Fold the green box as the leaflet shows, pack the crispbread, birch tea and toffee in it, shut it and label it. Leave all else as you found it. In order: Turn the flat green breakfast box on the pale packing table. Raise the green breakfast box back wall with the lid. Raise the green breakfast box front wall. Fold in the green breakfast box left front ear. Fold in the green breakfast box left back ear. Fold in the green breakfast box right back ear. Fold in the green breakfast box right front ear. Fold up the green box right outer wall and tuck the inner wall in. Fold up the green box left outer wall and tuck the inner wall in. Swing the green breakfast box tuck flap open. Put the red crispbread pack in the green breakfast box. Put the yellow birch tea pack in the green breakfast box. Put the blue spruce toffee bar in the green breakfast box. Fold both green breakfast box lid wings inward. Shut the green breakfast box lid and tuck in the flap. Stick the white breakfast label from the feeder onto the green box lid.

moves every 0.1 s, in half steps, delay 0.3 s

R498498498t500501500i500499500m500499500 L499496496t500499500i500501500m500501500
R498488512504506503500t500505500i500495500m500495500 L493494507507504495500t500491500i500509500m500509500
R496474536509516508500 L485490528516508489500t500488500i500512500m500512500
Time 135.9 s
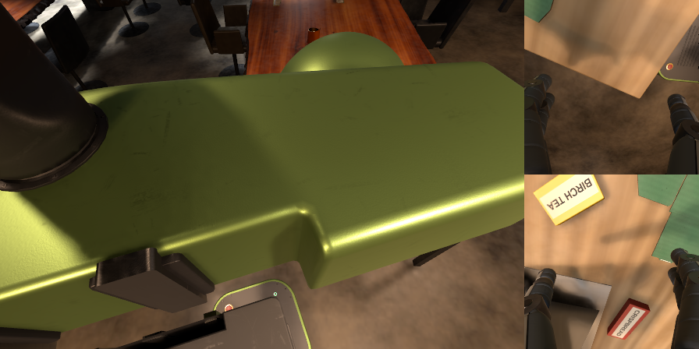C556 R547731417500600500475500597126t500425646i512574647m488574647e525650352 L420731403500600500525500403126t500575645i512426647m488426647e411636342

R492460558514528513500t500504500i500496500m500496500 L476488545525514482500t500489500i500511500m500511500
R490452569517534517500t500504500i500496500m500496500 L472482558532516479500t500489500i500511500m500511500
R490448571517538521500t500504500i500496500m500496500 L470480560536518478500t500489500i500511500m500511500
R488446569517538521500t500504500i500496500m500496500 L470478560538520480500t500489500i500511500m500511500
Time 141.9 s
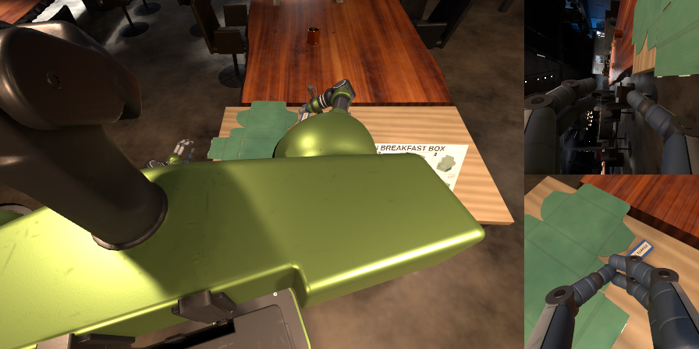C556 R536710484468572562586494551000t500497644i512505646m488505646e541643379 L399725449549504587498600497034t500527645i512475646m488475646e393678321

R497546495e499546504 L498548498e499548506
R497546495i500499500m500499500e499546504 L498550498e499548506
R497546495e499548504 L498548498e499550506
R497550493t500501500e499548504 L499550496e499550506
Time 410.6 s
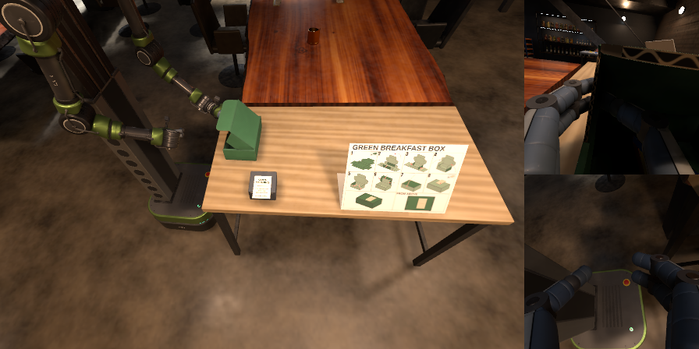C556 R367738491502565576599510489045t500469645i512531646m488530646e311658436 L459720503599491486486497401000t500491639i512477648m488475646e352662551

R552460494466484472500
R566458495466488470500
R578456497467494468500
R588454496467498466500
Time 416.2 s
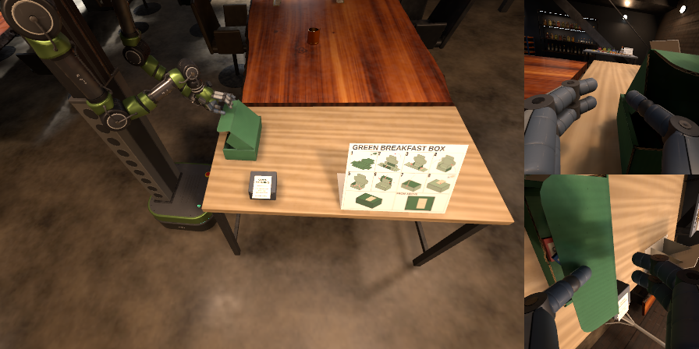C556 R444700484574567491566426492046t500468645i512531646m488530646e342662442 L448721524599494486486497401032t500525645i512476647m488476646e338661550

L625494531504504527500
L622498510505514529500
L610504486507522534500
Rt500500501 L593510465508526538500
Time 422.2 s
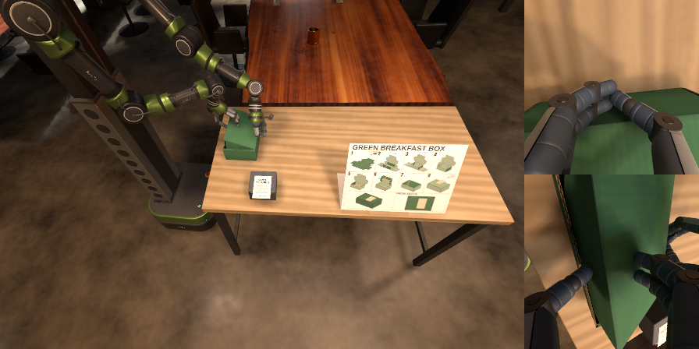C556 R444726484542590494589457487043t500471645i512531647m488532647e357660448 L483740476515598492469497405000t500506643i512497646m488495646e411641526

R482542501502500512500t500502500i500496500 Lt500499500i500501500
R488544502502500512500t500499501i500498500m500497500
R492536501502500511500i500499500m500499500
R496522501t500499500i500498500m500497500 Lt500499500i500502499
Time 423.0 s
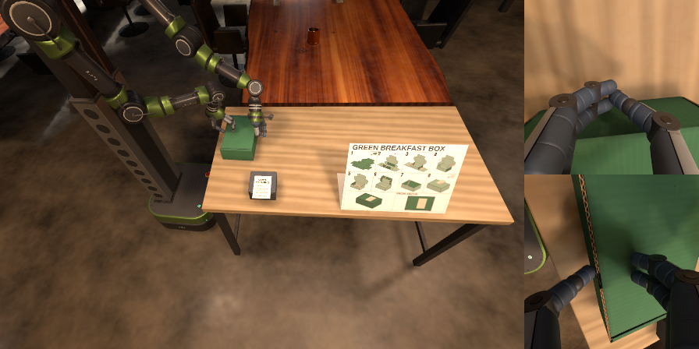C556 R439735484534594495593465486040t500472645i512529646m488529647e358660449 L483740476516598492469497405000t500506644i512497646m488495646e411641526

Ri500501500
hold
R498494500t500497500i500505500m500505500 L500496500498498500500
R494464501i500504500m500506500 L510488500490496496500
R488434498502498500500m500504500 L522478500483492491500
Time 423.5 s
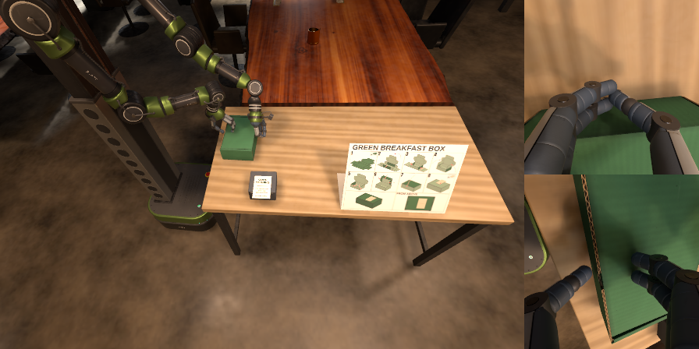C556 R438735484534594495593466486045t500468645i512531646m488530646e359660449 L483740476516598492469497405000t500505644i512497646m488495646e411641526

R487426482509488495500i500501500 L533468499478490488500
R486440461518476491500 L533460497474492487500
R487462443524466488500 L517448493481504493500
R490474439529464487500 L498438488488518500500
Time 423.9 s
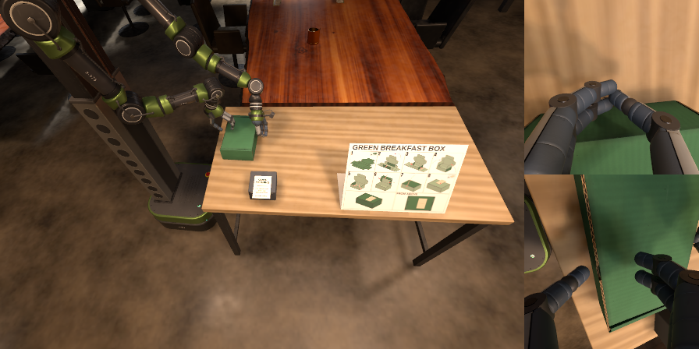C556 R437727484535594497593465488052t500466645i512534646m488534646e356661447 L486737476519597485472491404000t500505644i512497646m488495646e409642528

R492482440531464487500 L480432485497528504500
R497484443531464487500 L470432487499532504500
R507486444533464487500 L464430488498534502500
R517486446533466487500 L460430487494536501500
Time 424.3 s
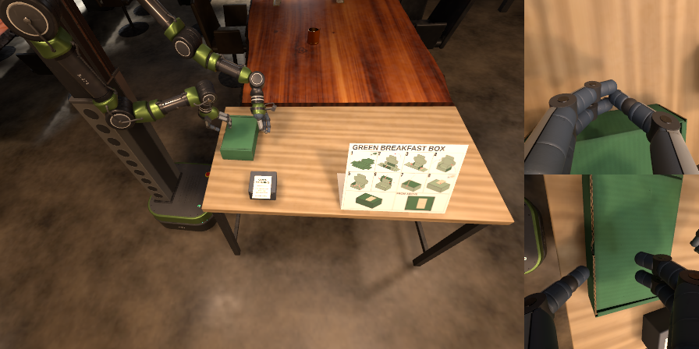C556 R436722475539590519592460500052t500466645i512534646m488534646e346662442 L488728474520595475466483408000t500505644i512497646m488495646e407645531

R530486444535468488500 L456430486492536501500
R542484442535470486500 L454428484490534498500
R553480438534470481500 L450426484490534498500
R559474437530470477500 L444422483492532499500
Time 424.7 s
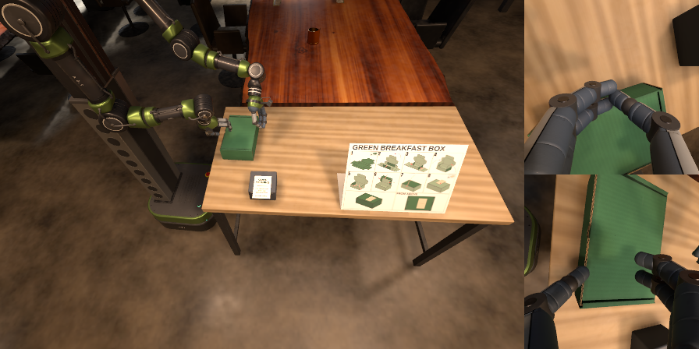C556 R438719466539581544587452510052t500466645i512534646m488534646e345662440 L481716471514594470448481417000t500505644i512497646m488495646e404647532

R559468437525470472500 L440420482494532497500
R559464441520468467500 L436422483495530495500
R552460446512468465500 L438426485493528493500
R546458453508468463500 L441436488493524493500
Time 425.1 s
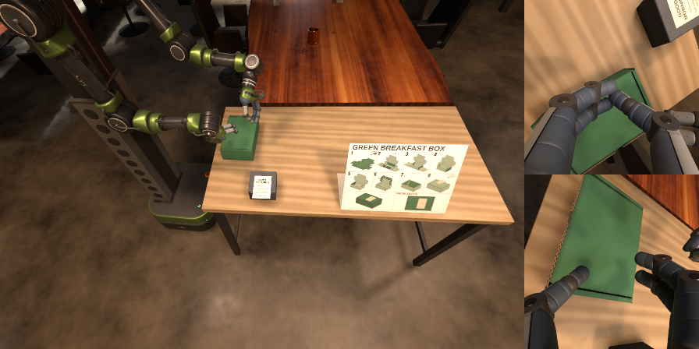C556 R448715456538566565579440514052t500466645i512534646m488534646e355661437 L473703468509592463433478429000t500505644i512497646m488495646e399650533

R544456457504470462500 L459458493495516495500
R541456460502470462500 L478478496
R537456460500470462500
R535454459498470461500
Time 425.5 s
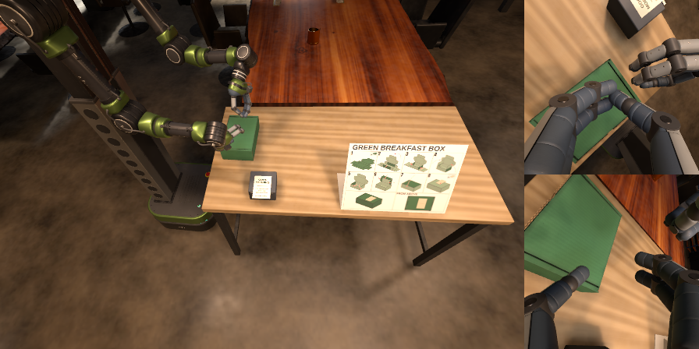C556 R457708447537553576561424523052t500466645i512534646m488534646e363659433 L463692466507591459423479440000t500505644i512497646m488495646e393653533

R536452455498470461500
R534450453498470461500
R533450451500470462500
R528456454500474465500
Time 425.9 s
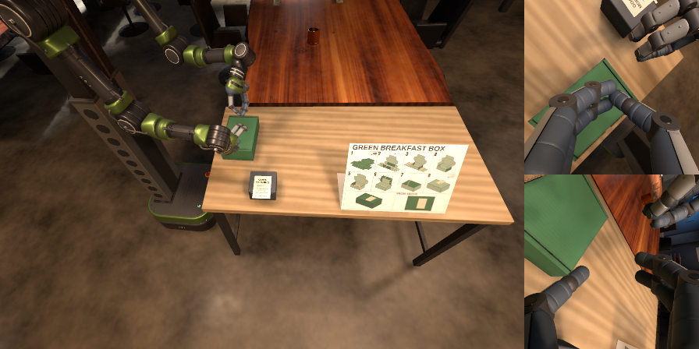C556 R463701440534545583537413532052t500466645i512534646m488534646e369657429 L463692465507591458422479441000t500505644i512497646m488495646e393653533

R520468467500482476500
hold
hold
R498496502500500498500
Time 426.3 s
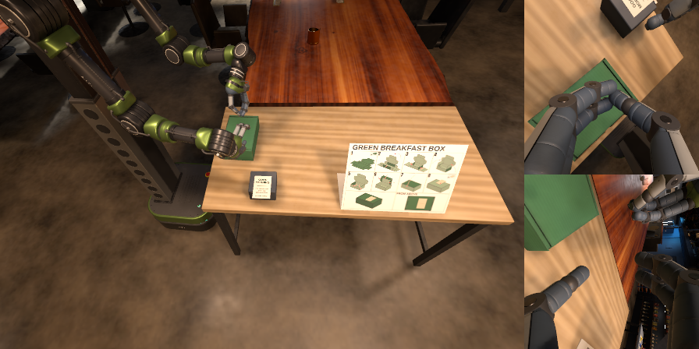C556 R468694433529539587516408536052t500466645i512534646m488534646e374655425 L462692465507591458422479441000t500505644i512497646m488495646e393653533

R498498502
hold
hold
hold
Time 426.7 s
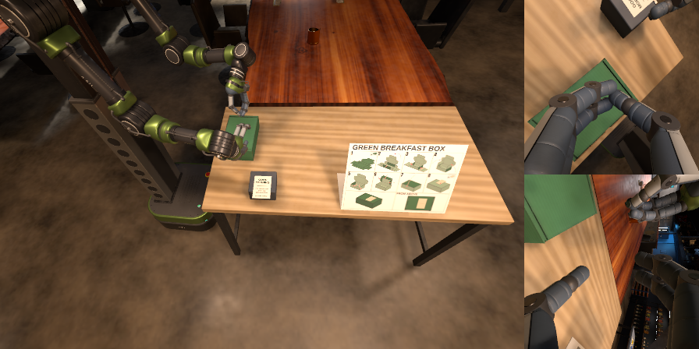C556 R469692432529538588511407536052t500466645i512534646m488534646e375654424 L462692465507591458422479441000t500505644i512497646m488495646e393653533

hold
R499498504 L497498504
hold
hold
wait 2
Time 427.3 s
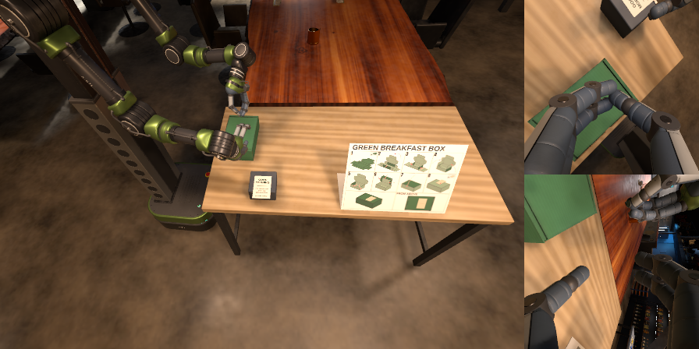C556 R469692432529537588511407536052t500466645i512534646m488534646e375654424 L462692465507591458422479441000t500505644i512497646m488495646e393653533

R498498502 B501497500
B502490501
B504479503
L499500496 B507467504
B509457504
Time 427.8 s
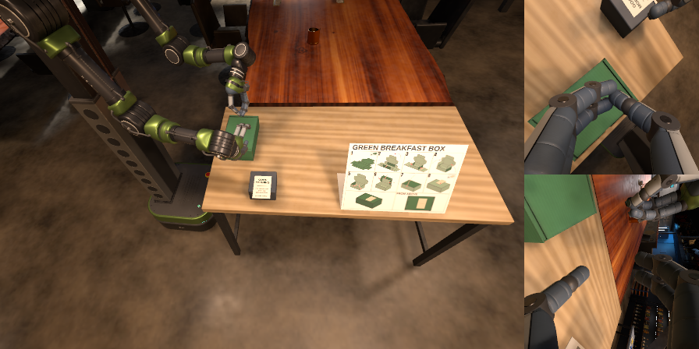C556 R469692431529538588511407536052t500466645i512534646m488534646e376654422 L463691465507590458422478441000t500505644i512497646m488495646e393653532

B511449505
B512443506
B512440507
B512441507
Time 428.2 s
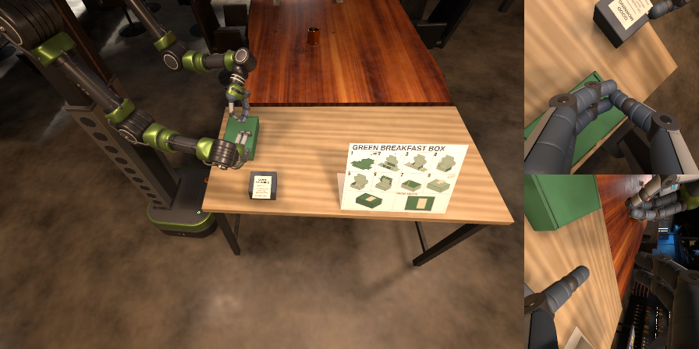C556 R471692418528538588511407536052t500466645i512534646m488534646e377654411 L464692452507590458423478441000t500505644i512497646m488495646e394653521

B512443506
B512446506
B510452505
B508460505
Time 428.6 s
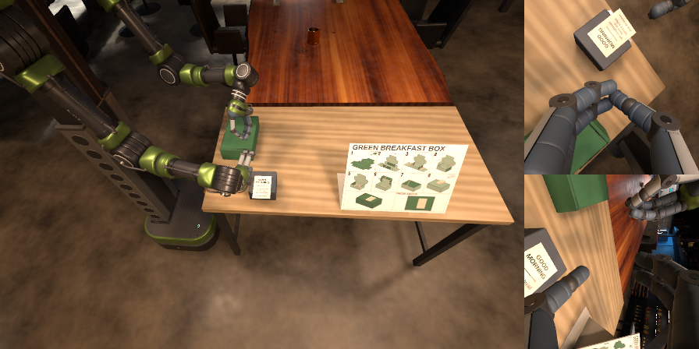C556 R474692391526537589510407536052t500466645i512534646m488534646e381654381 L467692425508591459424479439000t500505644i512497646m488495646e395653491

B506470503
B504481502
B502492501
hold
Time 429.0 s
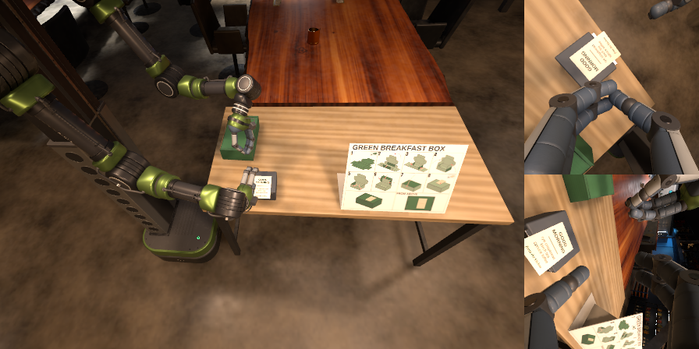C556 R477693375524537590510407536052t500466645i512534646m488534646e384654364 L469692408509591459425479438000t500505644i512497646m488495646e396653474

hold
hold
hold
hold
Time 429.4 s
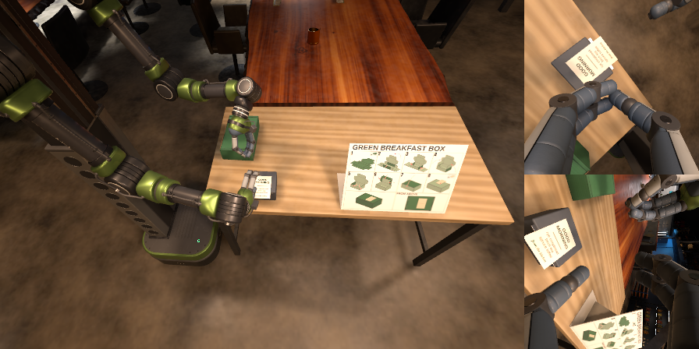C556 R477692375524538589509407536052t500466645i512534646m488534646e384654362 L469692408509591458425479438000t500505644i512497646m488495646e396653472

hold
hold
hold
hold
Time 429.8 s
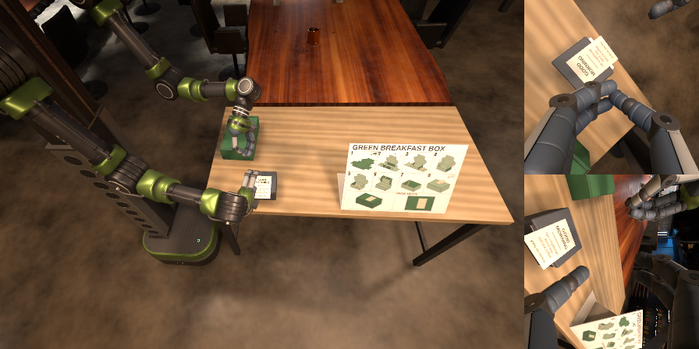C556 R478693374524537590510407536052t500466645i512534646m488534646e385654362 L469692407509591459425479438000t500505644i512497646m488495646e397653472

hold
hold
hold
hold
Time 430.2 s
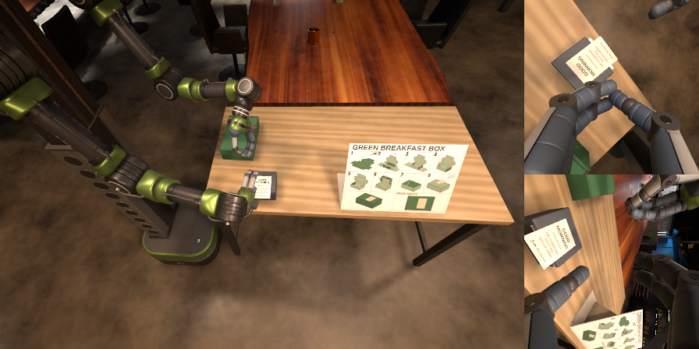C556 R477692374524537589509407536052t500466645i512534646m488534646e384654362 L469692408509591459425479438000t500505644i512497646m488495646e397653471

R498506502e504506499 L498506502e504506499
R498520502e504522499 L498522502e504522499
R498540502e504538499 L498540502e504538499
R498556502e504548499 L498556502e502548498
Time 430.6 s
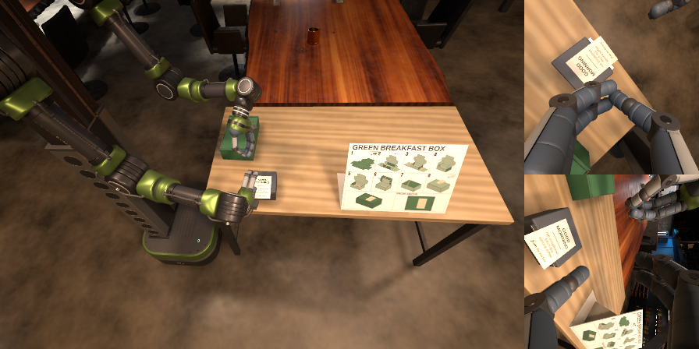C556 R477692374524537589509407536052t500466645i512534646m488534646e385654362 L469692407509591459425479438000t500505644i512497646m488495646e397653472

R498562502e504550499 L498562502e502552500
R498558502e504552499 L498558502e502552500
R498554502e504552499 L498554502e502552498
R498550502e504552499 L498550502e504552499
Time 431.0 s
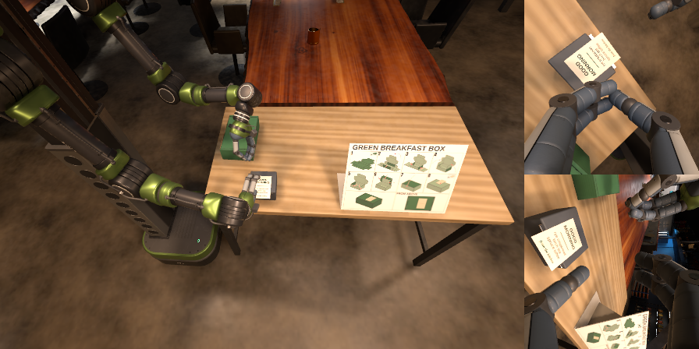C556 R477701374524537589510407536052t500466645i512534646m488534646e385661362 L469700407509591459425479438000t500505644i512497646m488495646e397660472

R498550502e504552499 L498552502e504552499
R498552502e504552499 L498552502e504552499
R498546502e504552499 L498548502e504552499
R498534502e502548498 L498534502e504546499
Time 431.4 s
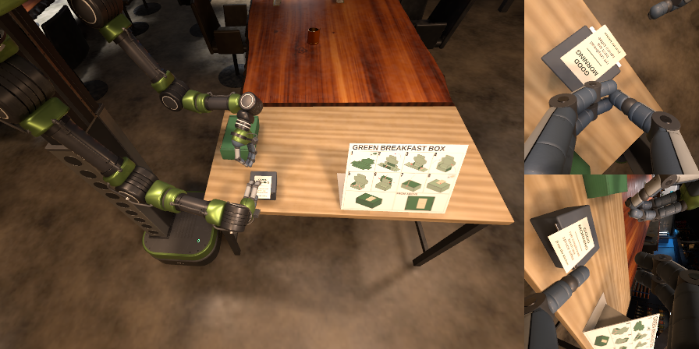C556 R477709374524537590509407536052t500466645i512534646m488534646e385668362 L469709407509591459425479438000t500505644i512497646m488495646e396667472

hold
hold
hold
hold
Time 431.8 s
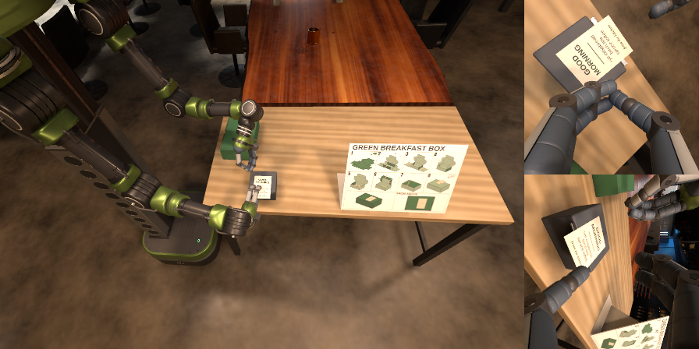C556 R477717374524537589510407536052t500466645i512534646m488534646e384679362 L469717407509591459425479438000t500505644i512497646m488495646e397678472

R499526504511500498500t500502500i500498500m500498500
R499554504523500494500t500510500i500489500m500490500
R499580506534502491500t500503500i500497500m500498500
R499588508536502490500t500511498i500492499m500492499
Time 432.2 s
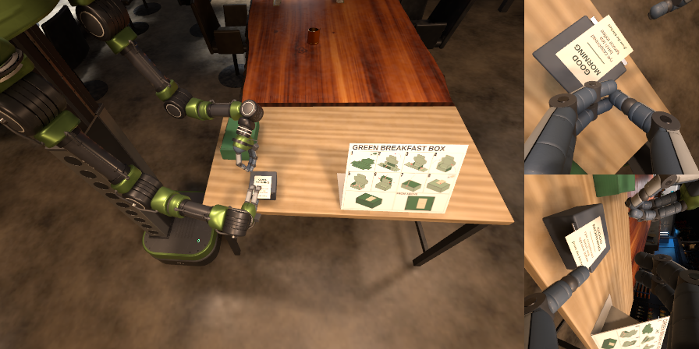C556 R477718374524536590509407535051t500466645i512534646m488534646e385679362 L469716407509591459425479438000t500505644i512497646m488495646e397678472

R501582516534502491500t500504500i500495500m500496500
R506566525526502492500
R506544536515502494500t500498501i500501501m500500501
R508524540507502497500t500509498i500494499m500493499
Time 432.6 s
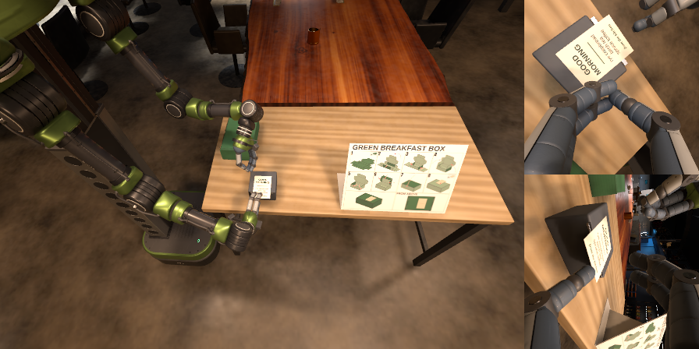C556 R478730375526519595505402518035t500475644i512527646m488527646e387677359 L469717407509591459425479438000t500505644i512497646m488495646e397678472

R506508539t500501500i500499500m500497500
R507500534t500505499i500495499m500496499
R502498523t500496501i500501500m500501500
Rt500497501m500501501
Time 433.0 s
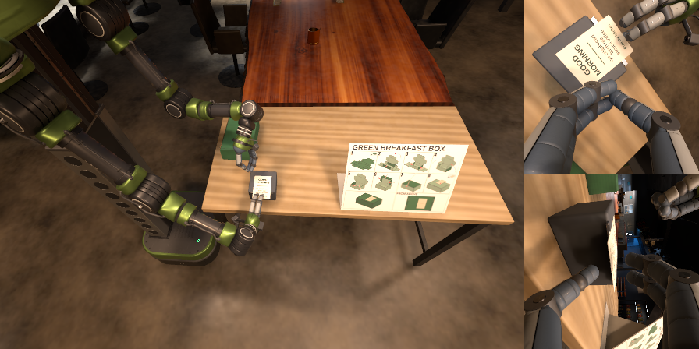C556 R480737381527508596502400508025t500480644i512522646m488522646e394673357 L469717407509591459425479438000t500505644i512497646m488495646e396678472

Ri500502501
hold
hold
Rt500505500i500495500m500495500
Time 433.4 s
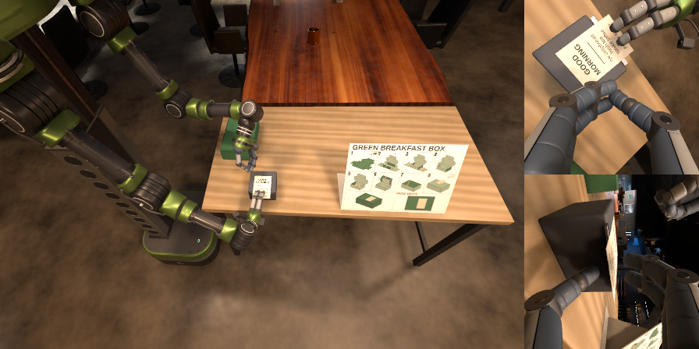C556 R480737384527508596502400508029t500476645i512522646m488523647e394673359 L469717407509591459425479438000t500505644i512497646m488495646e396678472

hold
Rt500505500i500494500m500494500
Rt500505500i500495500m500494500
Rt500505500i500495500m500494500
Rt500505500i500494500m500494500
Rt500505500i500494500m500494500
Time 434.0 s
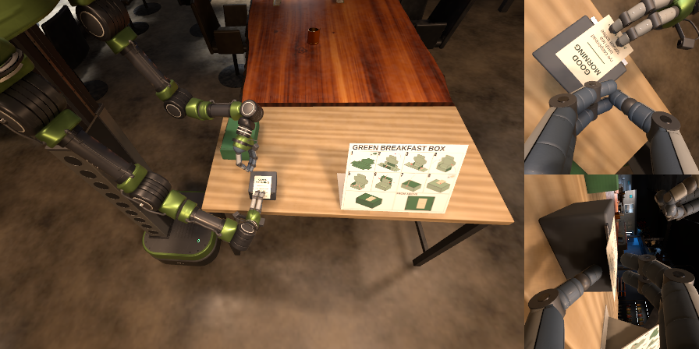C556 R480737384527509596502400508020t500481645i512518647m488518647e394673359 L469717407509591459425479438000t500505644i512497646m488495646e397678472

Rt500505500i500494500m500494500
Rt500505500i500494500m500494500
Rt500505500i500494500m500494500
Rt500505500i500498499m500499499
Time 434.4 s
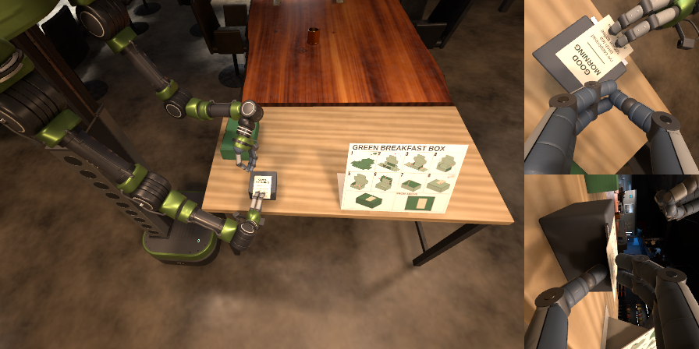C556 R480737384527509596502400508006t500488645i512511647m488511647e394673359 L469717407509591459425479438000t500505644i512497646m488495646e397678472

Rt500504497i500495497m500495497
Rt500512493i500489494m500488494
Rt500519488i500482491m500481491
Rt500520488i500482490m500481490
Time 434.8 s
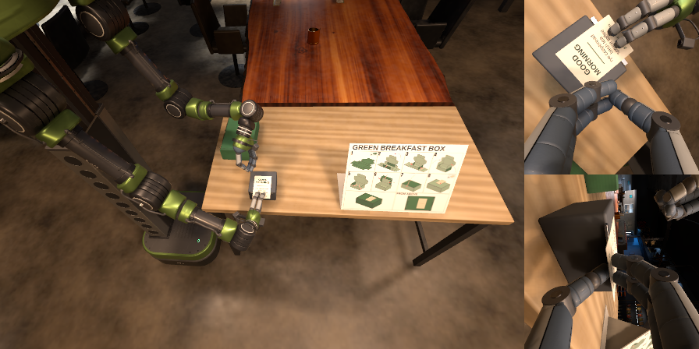C556 R480737384527508596502400508000t500492646i512508647m488508647e394673359 L469717407509591459425479438000t500505644i512497646m488495646e397678472

Ri500482491
Rt500519489m500482491
hold
hold
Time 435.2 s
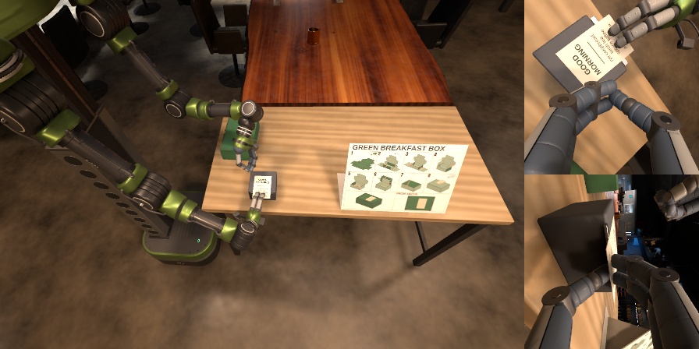C556 R480737384527508596502400508000t500494644i512506646m488506646e394673359 L469717408509591459425479438000t500505644i512497646m488495646e397678472

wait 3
R496500497
R495500491
R494500485
R493498481
R491498478
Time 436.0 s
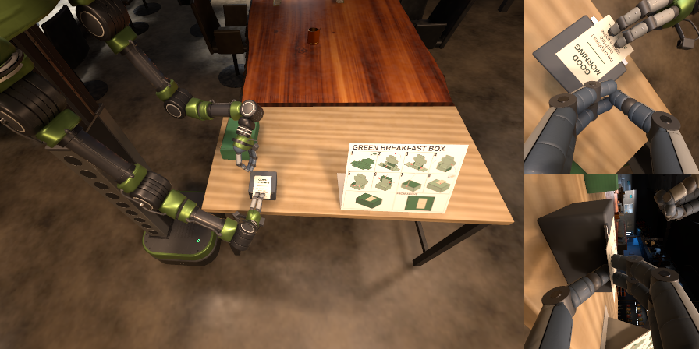C556 R480737384527508596502400508000t500494644i512506646m488506646e394673359 L469717408509591459425479438000t500505644i512497646m488495646e397678472

hold
Rt500517491i500481490m500480489
hold
hold
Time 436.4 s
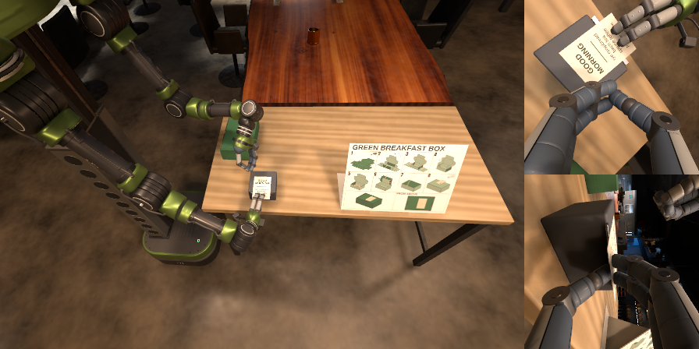C556 R480737382527508596502400508000t500496643i512507647m488507647e394673357 L469717408509591458425479438000t500505644i512497646m488495646e397678472

hold
hold
R493500481
R486498461
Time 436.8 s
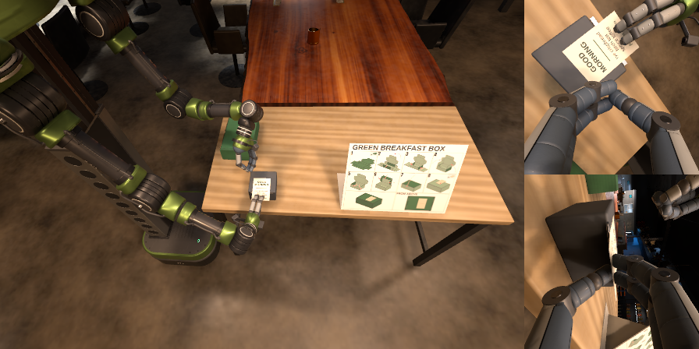C556 R479737381527508596502400508000t500495643i512507647m488507647e394673357 L469717407509591459425479438000t500505644i512497646m488495646e397678471

R481498442
R479496430
R479492434498500502500t500515492i500480489m500479488
R480482438496500501500t500512494i500478488m500478488
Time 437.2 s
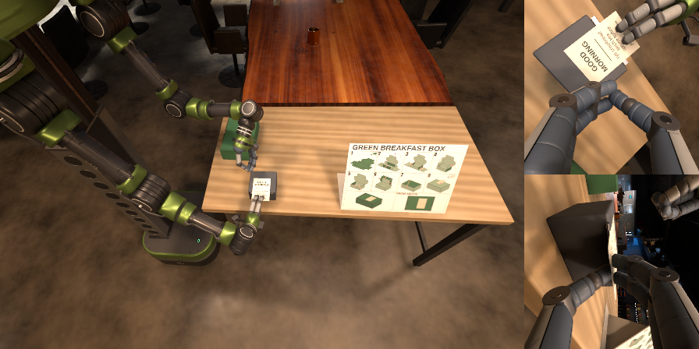C556 R479737378527508596502400508000t500495643i512507647m488507647e394673355 L469717408509591458425479438000t500505644i512497646m488495646e397678472

R481466444491500503500
R484450451489500504500
R486430463485500504500
R490414474483500505500
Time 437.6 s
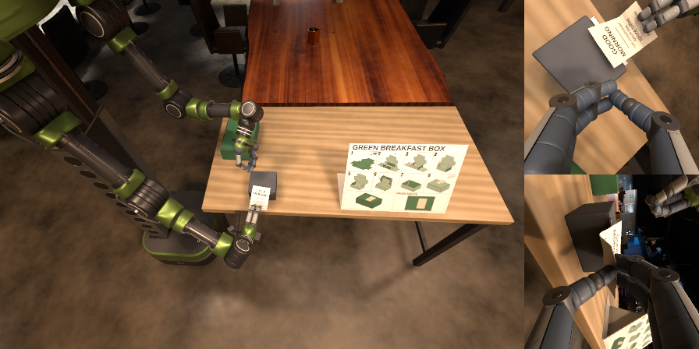C556 R476736367527509596503400509000t500497642i512508647m488507647e393672352 L469717407509591459425479438000t500505644i512497646m488495646e397678472

R492406485481500505500
R493408491483498505500
R496434497
R498464500t500512495i500478487
